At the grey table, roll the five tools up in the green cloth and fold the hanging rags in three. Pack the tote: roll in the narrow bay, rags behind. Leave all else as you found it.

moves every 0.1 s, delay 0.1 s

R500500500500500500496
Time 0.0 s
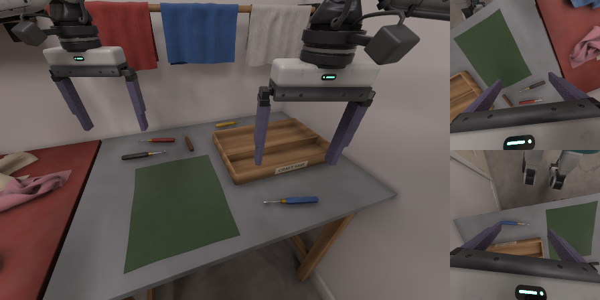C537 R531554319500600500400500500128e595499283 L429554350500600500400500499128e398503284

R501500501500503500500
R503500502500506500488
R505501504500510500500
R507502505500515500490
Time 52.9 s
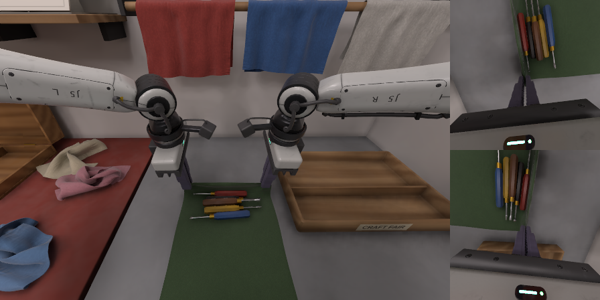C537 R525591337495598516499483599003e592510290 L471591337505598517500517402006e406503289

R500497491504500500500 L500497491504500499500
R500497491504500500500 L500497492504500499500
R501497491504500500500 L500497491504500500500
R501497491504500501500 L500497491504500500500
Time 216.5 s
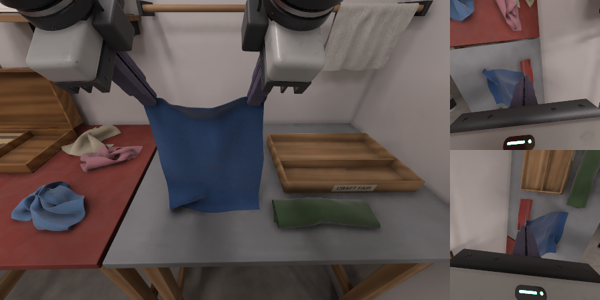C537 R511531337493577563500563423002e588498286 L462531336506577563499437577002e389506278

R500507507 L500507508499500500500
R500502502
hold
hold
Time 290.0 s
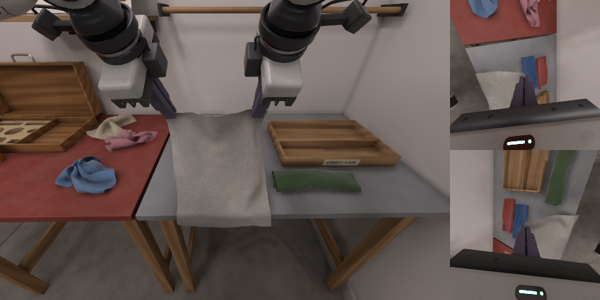C537 R516542347499583556500556417002e585486278 L467542347509582556500444583002e393507283

R500509512 L500508512
R500511515 L500511515
R500510514 L500511514
R500511514 L500511513
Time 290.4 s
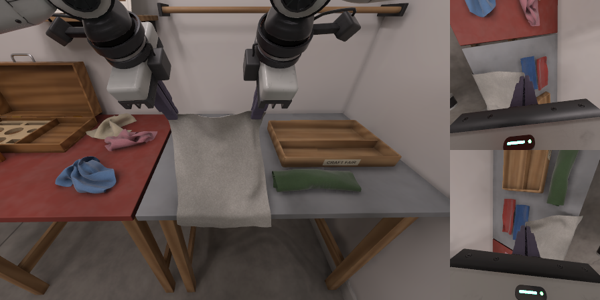C537 R516545351499583556500556417002e584488280 L467545351508583555500445583002e394509284

R500512514 L500512513e503503503
R500512513499500500500 L500511514
R500511513 L500510513
R500511513e496504505 L500511513
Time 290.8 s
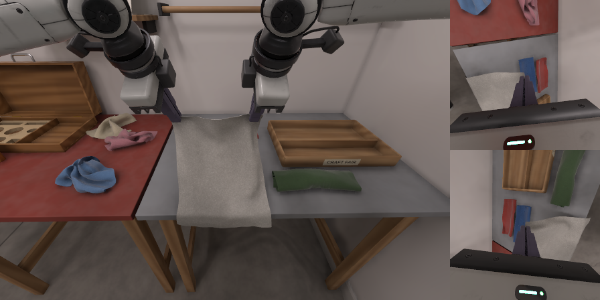C537 R516550357499583555500555417002e582491284 L466550357508583555500444583002e396510286

R500511513 L500512513499500500500
R500511512 L500512513
R500512512 L500512512
R500512512 L500512512
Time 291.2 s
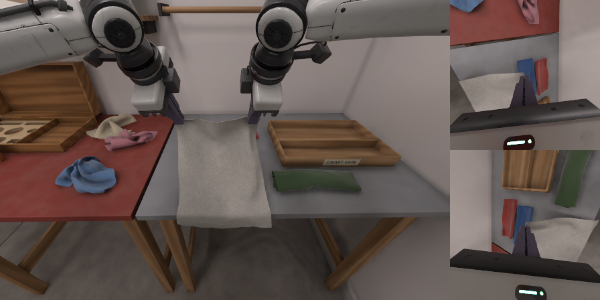C537 R516556363499583555501555417002e580495287 L466556363508583555500445584002e398514289

R500513512499500501500 L500512512
R500513512 L500513512
R500513511 L500513511
R500513511 L500514511499500500500
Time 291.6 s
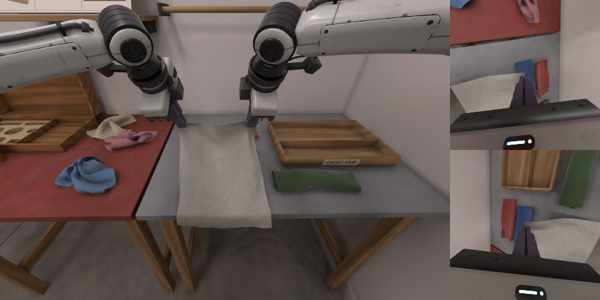C537 R516561368498584554500554416002e579498290 L466561368508583555500445584002e399516290

R500513512 L500513511
R500512513499500500500 L500512512
R500512512e492506506 L500512513
R500511513 L500511513499500500500
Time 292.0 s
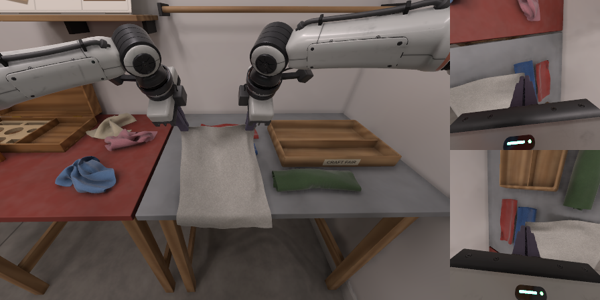C537 R516567374498585553500553415002e576502293 L466567374508584554500446584002e402520293

R500510513500500500500 L500510513
R500510514 L500509514
R500508515499500500500 L500509515
R500507514 L500507514499500500500
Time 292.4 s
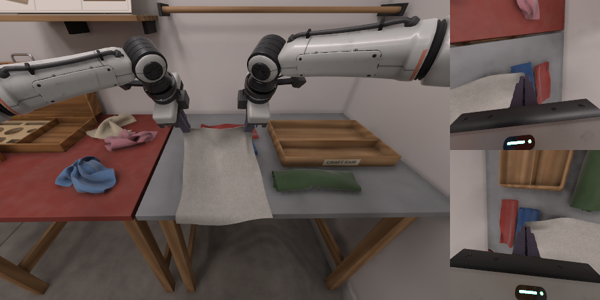C537 R516571379498585553500553415002e574505295 L466571379508584553500447585002e404522295

R500506512 L500505512e509500504
R499504509500500500500 L500504509
R500503507 L500502507
L500501504
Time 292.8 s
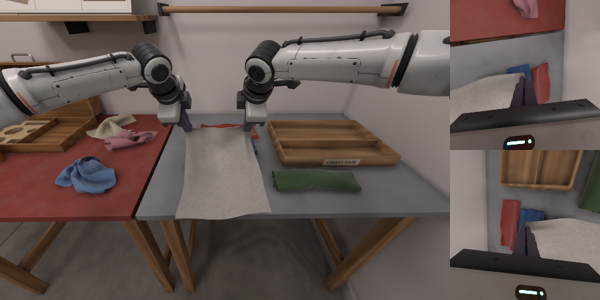C537 R516574384498585552500552415002e571509297 L466574385508585552500448585002e408523296

hold
hold
hold
hold
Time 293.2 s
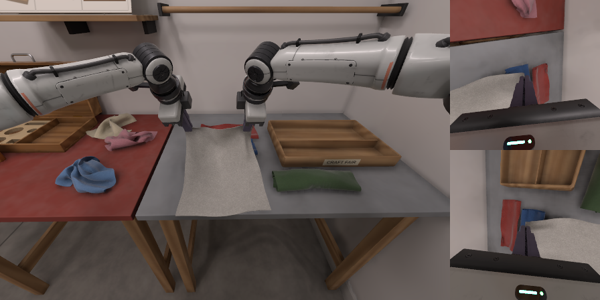C537 R516574385498585552500552415002e570510298 L466574386508585552500448585002e408523297

hold
hold
R500500501
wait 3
R500500501 L500501503499500500500
R499501503499501501500 L500501505499501500500
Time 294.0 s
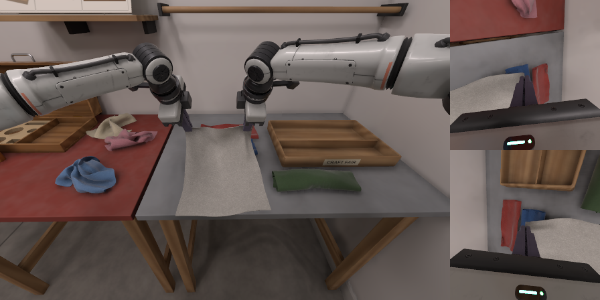C537 R516574386498585552500552415002e570510298 L466574386508585552500448585002e408523297

R499501504 L500501506
R499501503500501501500 L499501506500501501500
R500500503500501501500 L500500506
R500501503500501501500 L500500506500501501500
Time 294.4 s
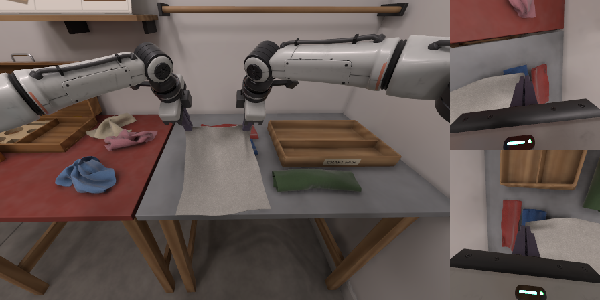C537 R515574387498586552498552414002e569511298 L466575388508585551502448586002e411524298

R499501503500501501500 L500501506500501501500
R499501503500501501500 L500501505500501501500
R500500499 L500500500
R500501494501500500500 L500500494501500500500
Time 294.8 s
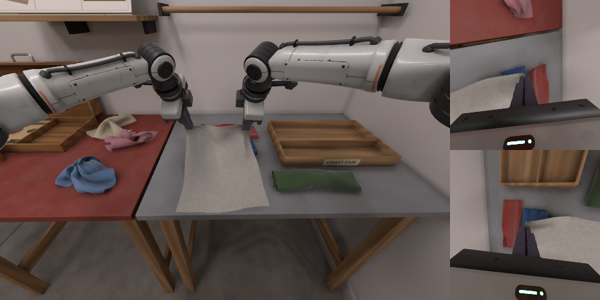C537 R515575388497586551496551414002e568511299 L466575391508586551504449586002e413524299

R501501489 L499501489502500499500
R501502487502500499500e508490495 L499502486
R500503486502500499500 L499504485501500499500
R501504486502500499500 L500504485502500499500
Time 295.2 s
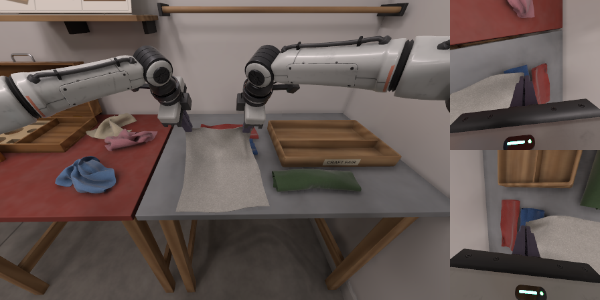C537 R515575384498584554497553416002e571509297 L466575386509584553503447585002e408524297

R501505486502499499500 L500505486502500500500
R500505487502499500500 L500505486502499500500
R500506487502500500500 L500506486502499500500e489499494
R500507487502500500500 L500506487503500499500e489499494
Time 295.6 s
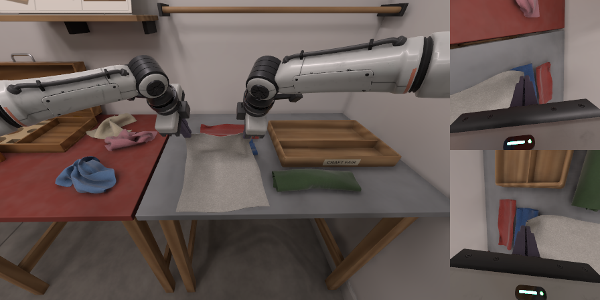C537 R515578378498582557498557418002e576506295 L466578379509582556502443582002e401525294

R500507488503500500500 L500507487503500499500
R501508489503499500500 L500508488502500500500
R500509489503499499500 L500509488502500500500
R500509490503500499500 L500510488503499500500
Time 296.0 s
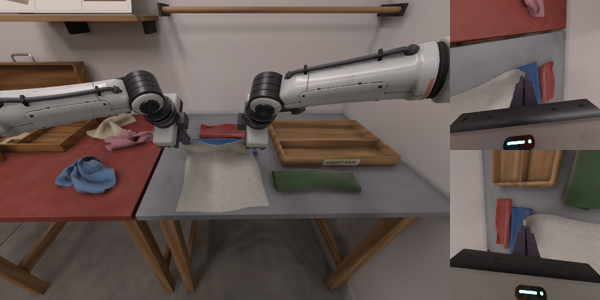C537 R515581372498579561499561421002e578505294 L466581374509580560502440580002e397526291

R500509490503500500500 L500510489503499500500
R500510490503500500500e502499499 L500510489503500500500
R500510490503500500500e500498499 L500510489503500500500
R500510490503499499500 L500509489504499500500
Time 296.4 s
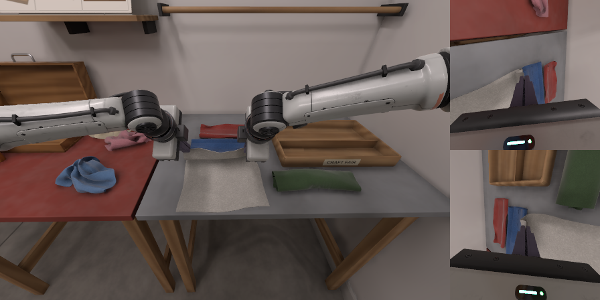C537 R515585368498576565499565424002e579505294 L466585369509576564501436577002e394528290

R500510490503499500500 L500509489504499500500
R501510490504499500500 L500510489503500500500
R500510490504499500500 L500510489503500500500
R499510491503500500500 L500510490504499500500
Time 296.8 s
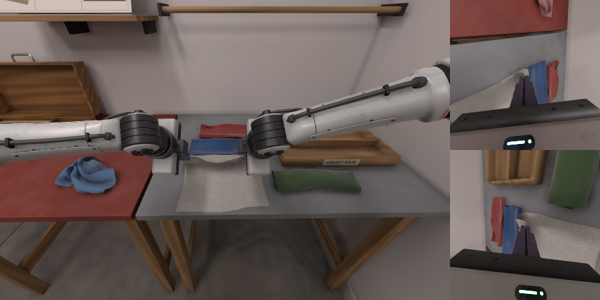C537 R516589364497573568500568427002e580506294 L466589364508573568500432573002e392530289

R500510491503500500500 L500510490503499500500
R500511491503499500500 L500511490502499500500
R500510492 L500510491502500500500
R500509493501500500500 L500509492502500500500
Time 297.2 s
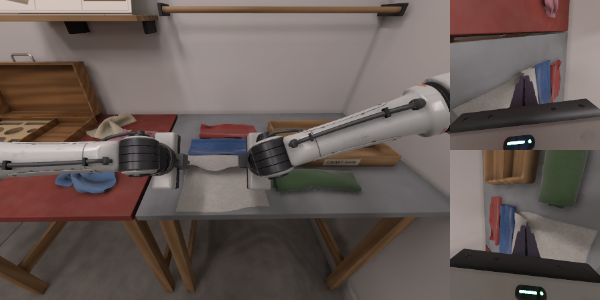C537 R515593360497570572501572430002e580509295 L466593360508570571499429570002e391534288

R500507495 L500507495
R500505496501500500500 L500506497
R500503498 L500504498
hold
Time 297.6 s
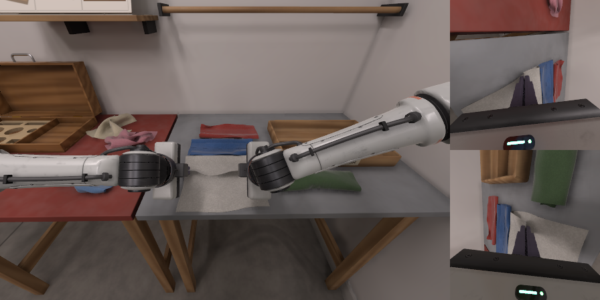C537 R515597357497568573501573432002e580511296 L466597357508569572499427569002e390536288

hold
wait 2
R503500500 L502499498501500500500
R506500499 L505499495
R507500499 L507500494
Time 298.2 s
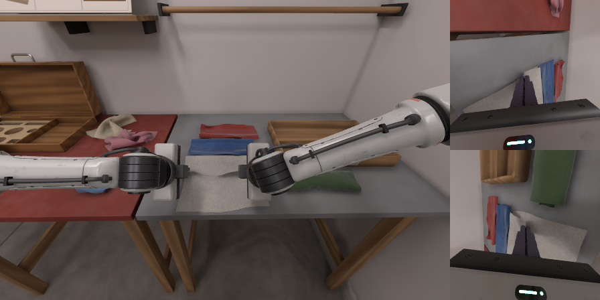C537 R516597357497568573501573432002e581511295 L467597356507568573499427568002e391536288

R507500499 L506500494e507497504
R506500499 L506500495500500501500
R506499499500500500510 L506499495501500501510
R504498501 L503498498
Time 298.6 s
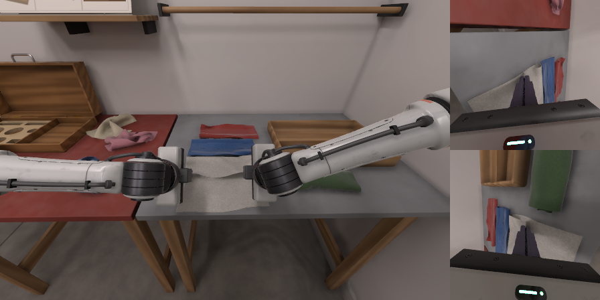C537 R519597357497568573501573432002e583511295 L469597354507568573500427568002e392536290

R501497502 L501498501
R500498502 L500498502
R500499501
hold
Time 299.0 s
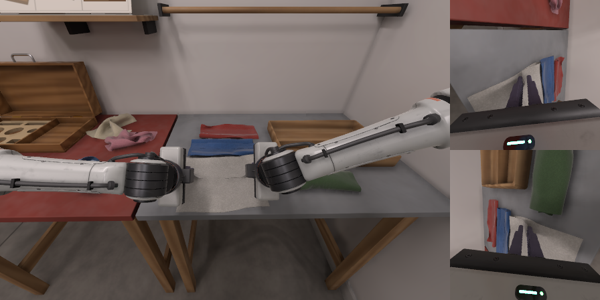C537 R520596357497569573501573431012e584510294 L470596354507568573500426568012e393536290

hold
hold
R500498496 L500498497499500500500
R500497492e501494497 L500496493
R500495489499500501500e502492496 L500494488498500500500
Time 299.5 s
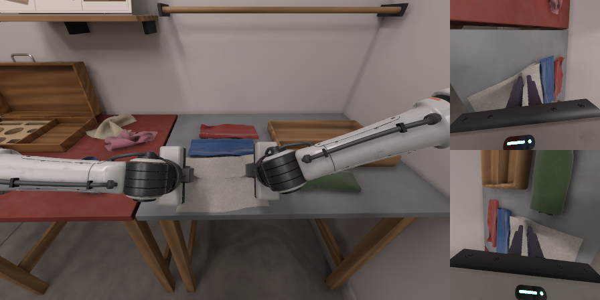C537 R520596356497568573501573431012e585509293 L470595353507568573500427568012e393535290

R500493486497500501503 L500493485497500500503
R501493484496500500500 L500493485496500500500
R502495484495500500506 L500495484494499500507
R503496485491500500500 L500496484491499500500
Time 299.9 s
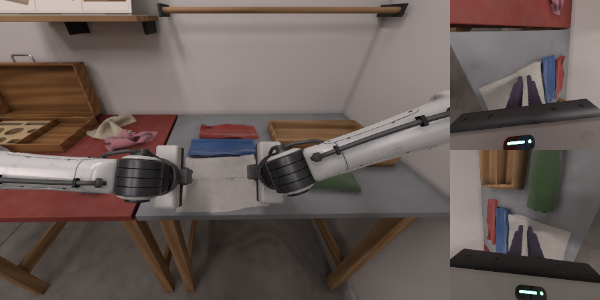C537 R520593350496572570500570428012e587506291 L470593347507572569500431572017e392532289

R504496486489500500510 L500496485489500501503
R504496487488500500500 L498496487488499501500
R504497489487500500504 L499497487487499501504
R504498490487500500500 L499498488487500501500
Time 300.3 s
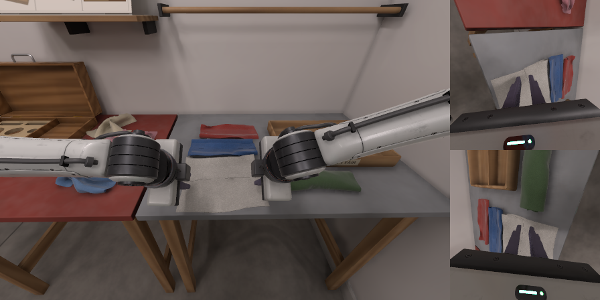C537 R522591344496581559500559419022e589503288 L470591341506581559499441581022e392529289

R504498491487500500504 L499499489487500501504
R503499491487500499500 L499499490487499501500
R502500491487500499503e498499500 L500499490487499501503
R501501491487500500500e497501502 L500500491487500501500e508494504
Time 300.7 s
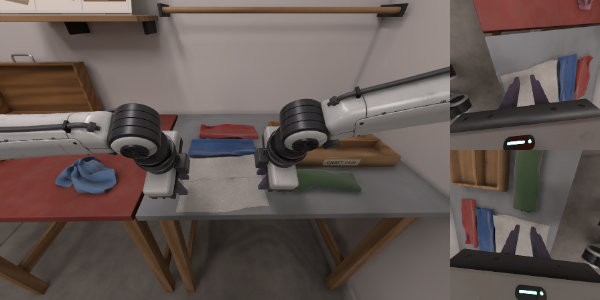C537 R523590340496591542500542409030e591502287 L469590336504591541499459591030e394527290

R501502491487500499504 L500502491487500502504
R500504491487500499500 L500503491487499502500
R500506492487501498500 L500506491487499501500
R500508492487501498500 L500508493488500501500
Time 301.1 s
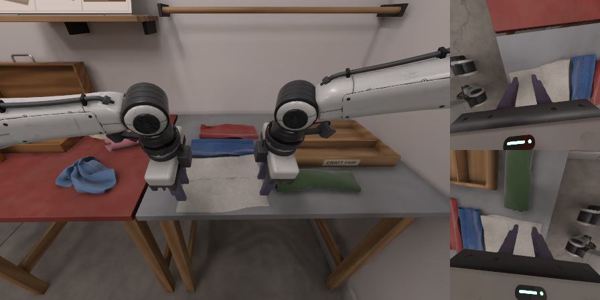C537 R523592336497598521501521402037e588504289 L469591331502598520499480598037e398526292

R499510493488500499500 L500510494488500501500
R500511495490500499500 L500511495490500501500
R500512496493500499503 L500511496493500501503
R500510498496500500500 L500510497495500500500
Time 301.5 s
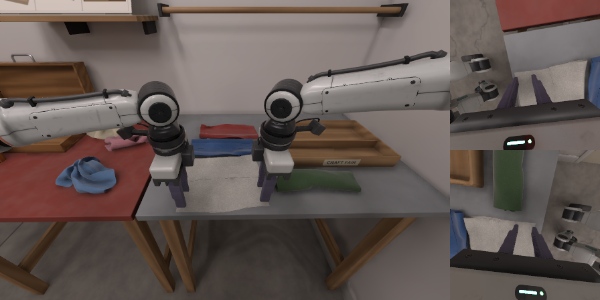C537 R523595333499600505501505400037e586508292 L470595329500600505500495600037e401528294

R501507499498500500500 L500508499497500500500
R500504500499500500500 L500504500
hold
R500500500
